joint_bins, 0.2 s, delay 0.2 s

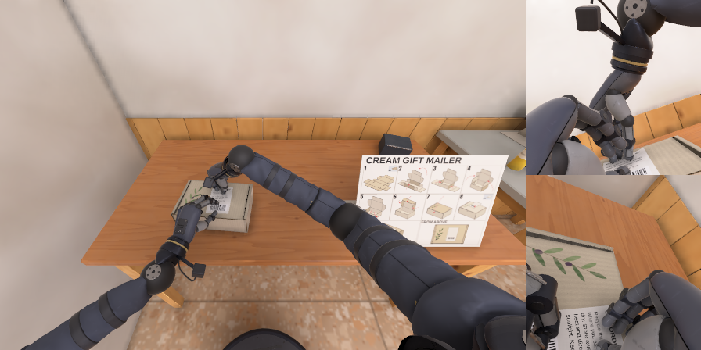R joints 55 7 -56 82 39 -70 15, 594 77 875, 3 3 -100, 74 67 4, 13, tips 15 33 124, 21 61 126, 4 61 126, -12 61 121, -27 64 109. L joints 10 46 -49 120 -61 -29 114, 502 93 891, 68 -51 -54, -61 3 -79, 16, tips 15 -31 124, 24 -62 125, 7 -62 125, -10 -40 66, -21 -39 60. Torso joints 664. Base. Head -8 44. Camera 130 -11 1379, 71 -10 -69, -14 -99 0

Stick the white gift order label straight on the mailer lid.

128 128 128 128 128 128 128 41 128 128 128 128 128 128 128 127 127 128 128 128 128 128 128 128 128 128 128 128 128 128 42 128 128 128 128 128 128 128 128 128 128 128 128 128 128 128 128 128 128 128 128 128
